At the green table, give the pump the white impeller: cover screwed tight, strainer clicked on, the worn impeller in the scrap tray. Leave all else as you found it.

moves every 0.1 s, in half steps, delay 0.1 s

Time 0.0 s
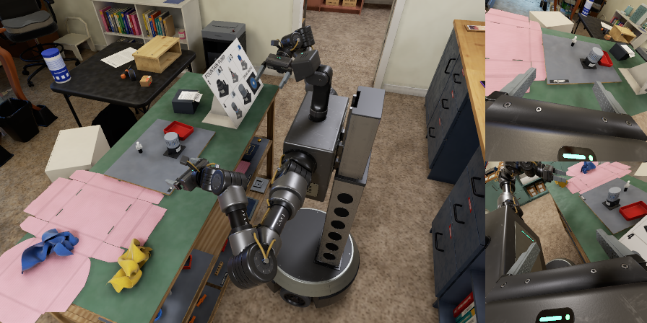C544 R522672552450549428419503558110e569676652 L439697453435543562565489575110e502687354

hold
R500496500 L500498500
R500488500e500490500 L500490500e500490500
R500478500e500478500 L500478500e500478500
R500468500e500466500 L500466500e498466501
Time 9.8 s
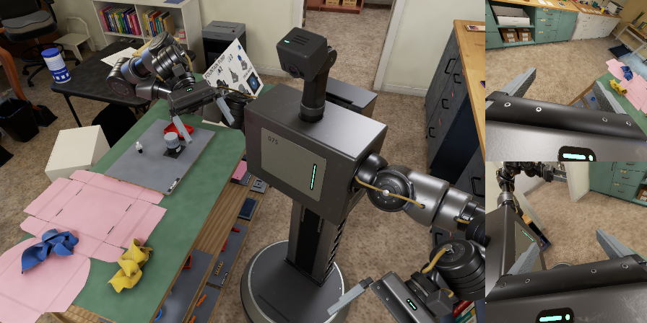C544 R479620410547549427415503447110e405623493 L539645295418543463455489589110e655633316

B500500418
R500500500 B500500416
B500500415
L498500501 B500500416
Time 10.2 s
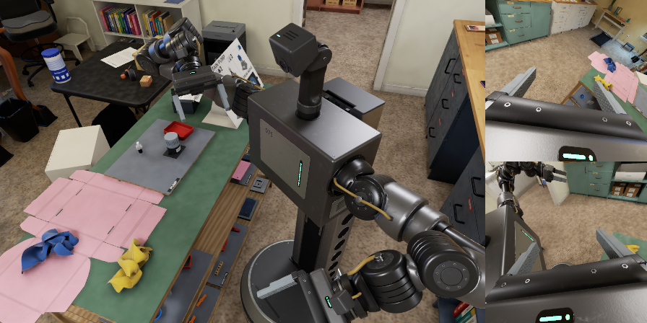C544 R474619429528549417405503469110e422623528 L505645303411543484477489597110e622633295

B500500415
B500500417
B500500418
B500500420
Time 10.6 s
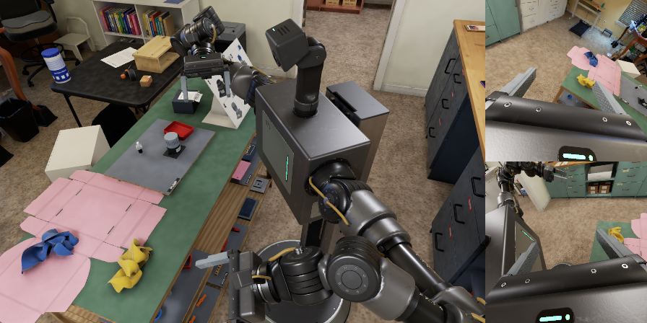C544 R474619449507549413400503494110e448623558 L472645319410543507502489599110e584632283

L502500499 B500500422
B500500427
B500500432
B500500437
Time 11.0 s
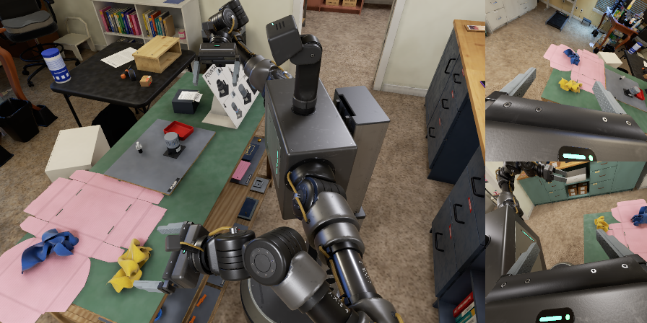C544 R478619467487549414402503517110e478623579 L446645341414543527525489596110e547632280

L502500499 B500500443
B500500449
B500500455
L501500497 B500500462
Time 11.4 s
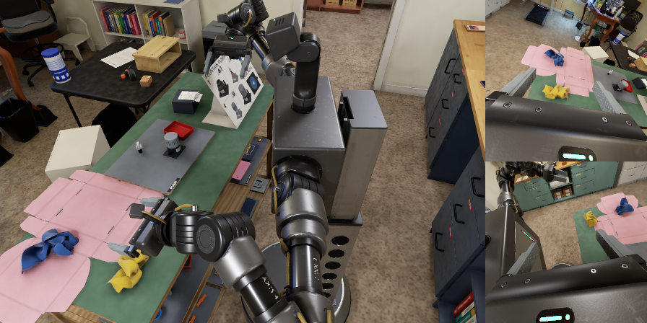C544 R484619480472549417406503534110e504623590 L431645361420543542542489590110e519633283

R499500498 B500500469
Re489502496 B500500476
B500500485
R499500498e484504494 L501500497 B500500493
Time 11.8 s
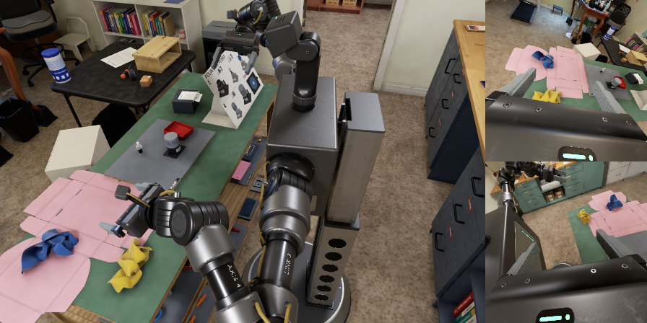C544 R488619486464549421410503543110e518623594 L424645373424543549550489586110e504633287

hold
hold
hold
hold
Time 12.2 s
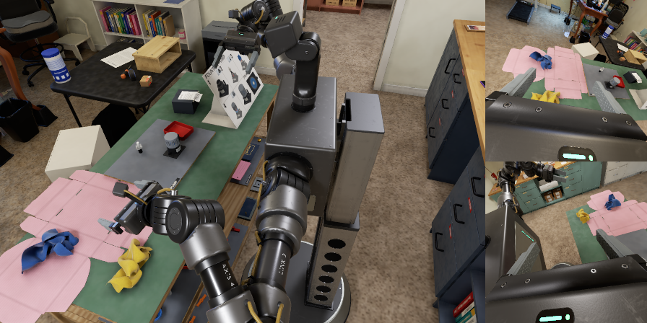C544 R488619487463549421410503544110e518624593 L423645375425543550551489585110e502634288

R487508506502506499500e523490507 L499516512505506497500
R474516510503512496500e544480510 L498532523508512494500
R460524514502518495500e569468512 L495548536512518492500e448598511
R457526516502520495500e575460509 L494554540514518491500e450598517
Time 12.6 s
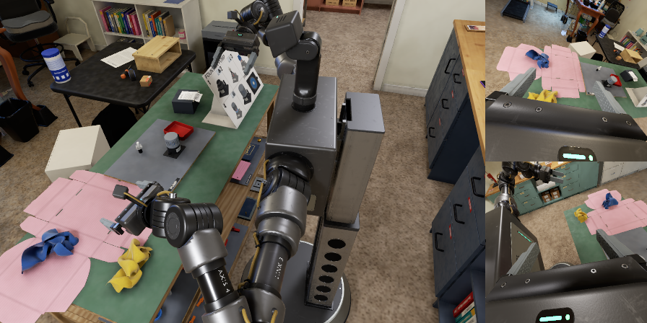C544 R486621488460550423412503548110e522622594 L423648377428543555554486583110e497642288

R457528520503520496497e572456502 L497556546515520491500e457600522
R457530522503520496500e564452495 L498554547511518490500e467576520
R457532522503518496500e551454492 L498550547507518492500e469560519
R457532520502518495500e536456488 L497548550508516494500e469556523
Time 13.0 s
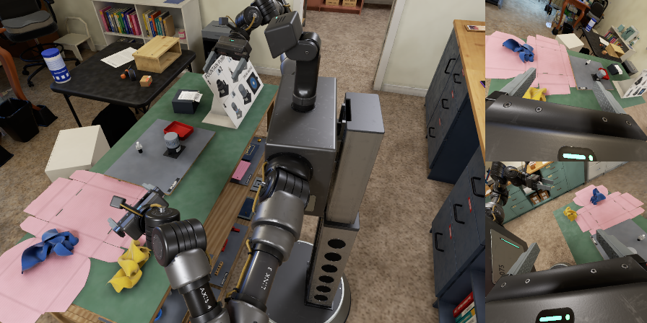C544 R477627491452553430419505559108e535613595 L422659386439541567563475573110e489660292

R450540521502522495500e523456483 L497556561506518493500e458560533
R440550528504526494500e502460481 L496566577501520493497e437566549
R433560531506530493500e479472483 L497570594492522493500e411564570
R429564533506530493497e459482484 L496566601486520493496
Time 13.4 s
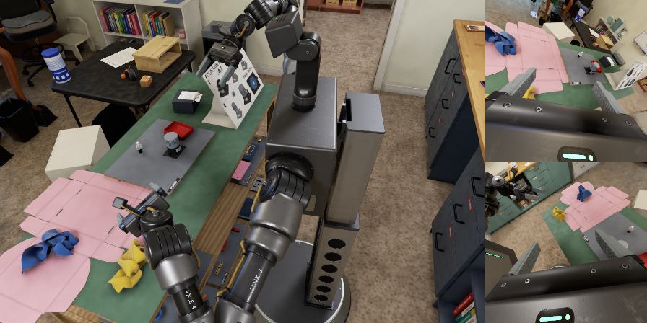C544 R467635496445556438429507570107e540605592 L422670398450542576571470564110e480673299

R431568532504528494500e451488485 L498558605478516495500e388516590
R433566531504528494500e446492483 L503552605472514497500e388478592
R437568530504528494496e441494481 L505546606470512501500e389452594
R438568529506528493500 L504544604470510501500e394442600
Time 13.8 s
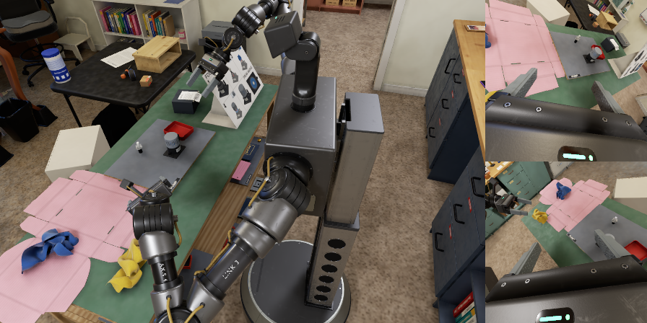C544 R453648502437560452444508583104e531602589 L421682419461553575578475558106e458677317

R438568529506526493500 L501542606475510503497e410442604
R438570529504526494500 L499540606479512503500e426448605
R440572528504528494500 L500542608486512504500e443474604
R444572526504528494497 L498540609494514507500e461508596
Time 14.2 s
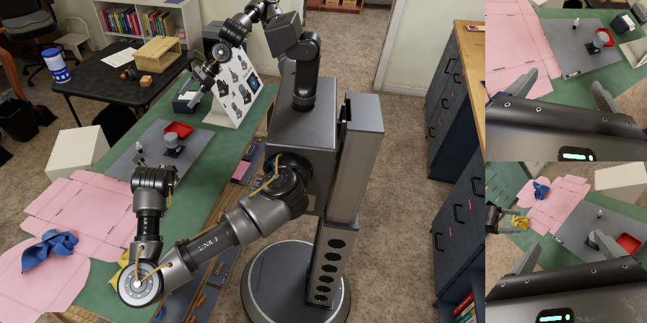C544 R441661508432565466461508592102e518602584 L422691440465565567582487555103e440666338

R446572525504528494500 L498542609502514508500e478544590
R445574524506528493500 L495544608507516510500
R445574524506530493500 L495546608514518511500
R449574524505530491500 L493548609518520511500
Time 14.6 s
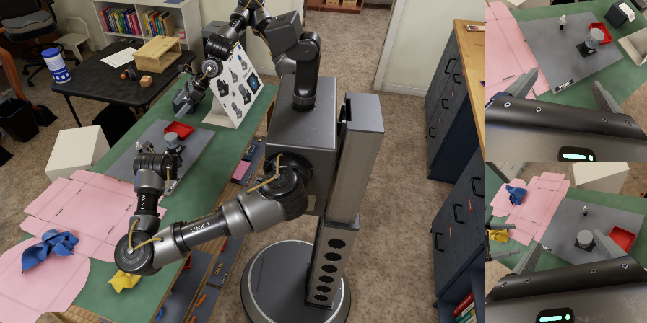C544 R430676514430569481480506598099e504604578 L421699463468564570588493547103e434672357

R453574522503532492500 L492548605523520511500
R458572519504532494496 L492550605526522514497
R463570520506530493500 L492552601529522515500
R468568517506530493500e435538451 L492552596529524515500
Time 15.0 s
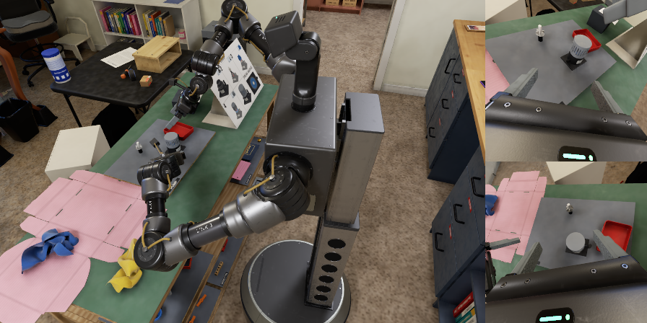C544 R420691518432573498502504600099e489608569 L420709485475552582595495532102e439690368

R475556512504526494500e444538456 L492546581526522512500
R484544508504522494500 L494540562519520509500
R492524506503514496500 L495524536513512505500
L499512512
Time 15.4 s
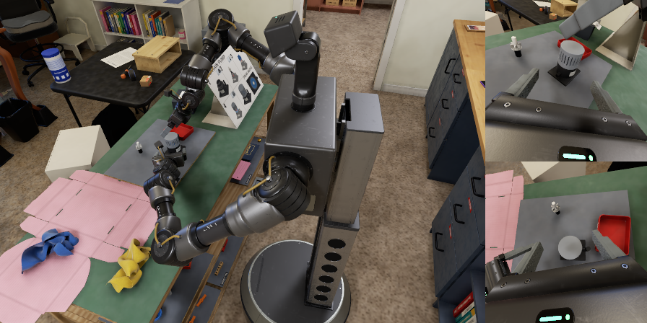C544 R414703521436576512520501598095e478614560 L419718502486537592599499516100e445701378

R502500499 L500502500503500501500
hold
R500500500
R500506500500500500488 L496504506500500500487
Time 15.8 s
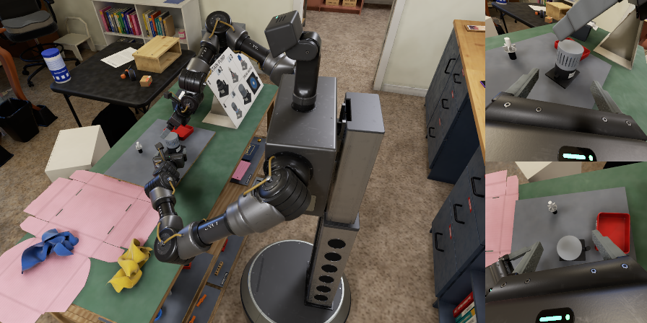C544 R414704522437576515523500597095e476615558 L419720504487534593599500514100e446702379

R500522500 L495520536
R502538499500500500483 L493534565500500500482
R502548499 L492538581
R500548500500500500492 L490534578500500500487
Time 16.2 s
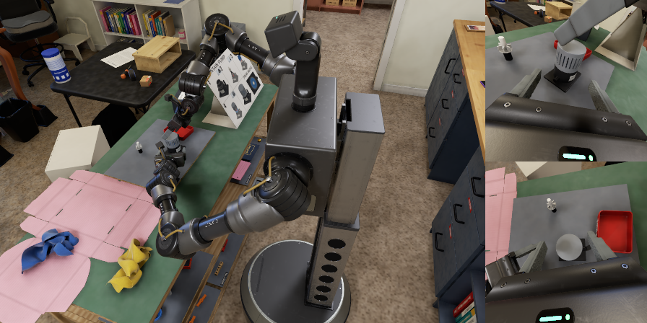C544 R414708521437576515523500597078e475618559 L418723510487534593599500513085e446703386

R500542500 L492524559
R502532499e494534505 L495514536
L499506516
hold
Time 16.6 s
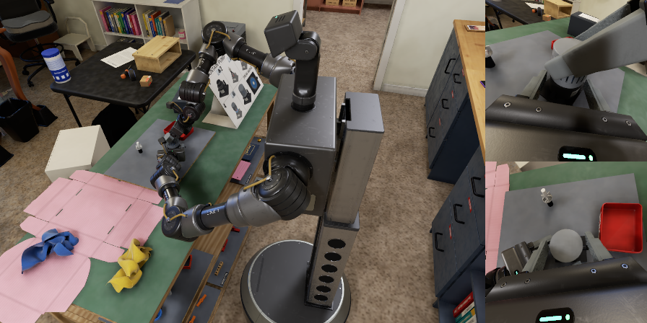C544 R414716522437576515523500597070e473625559 L416728523488534593599500513072e448702399

hold
R500500500500500500476 L500500500500500500474
hold
hold
